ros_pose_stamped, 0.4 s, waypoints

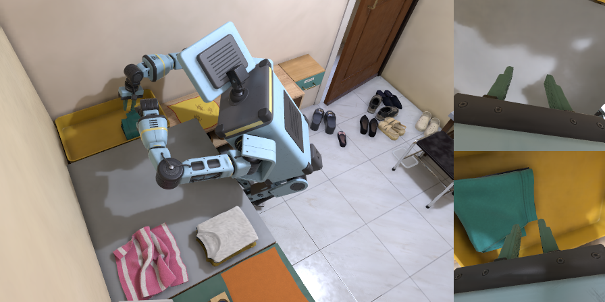R 700 -121 431, 25 17 -95, 78 55 30, 30. L 525 124 491, 8 5 -100, -82 -57 -10, 55. Base. Camera 158 1094 1754, 1 -60 -80, -100 -7 4
right_pose: {position: {x: 0.6997, y: -0.1212, z: 0.4314}, orientation: {x: 0.458, y: 0.876, z: 0.133, w: 0.071}}
right_gripper: {position: 0.0301}
left_pose: {position: {x: 0.5252, y: 0.1236, z: 0.4909}, orientation: {x: -0.886, y: 0.462, z: -0.023, w: 0.042}}
left_gripper: {position: 0.0545}
base: {forward: 0.0000, left: 0.0000, turn_left: 0.000}

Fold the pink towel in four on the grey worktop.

right_pose: {position: {x: 0.7011, y: -0.1207, z: 0.4307}, orientation: {x: 0.458, y: 0.876, z: 0.132, w: 0.071}}
left_pose: {position: {x: 0.5261, y: 0.1238, z: 0.4908}, orientation: {x: -0.886, y: 0.462, z: -0.025, w: 0.039}}
base: {forward: -0.0117, left: 0.0454, turn_left: 0.091}
